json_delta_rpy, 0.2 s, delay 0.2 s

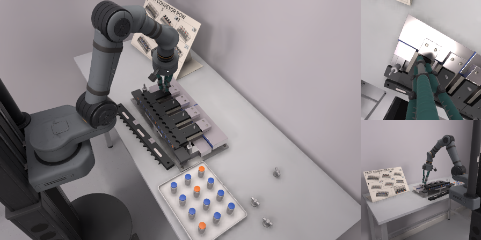R 519 196 933, 4 23 -97, 98 -20 -1, 18. Base. Camera 209 -660 1746, 27 60 -75, 92 -40 1

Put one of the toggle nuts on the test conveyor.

{"arm": {"position": {"x": 0.1, "y": 0.1, "z": -3.3}, "grip": 0.00}}
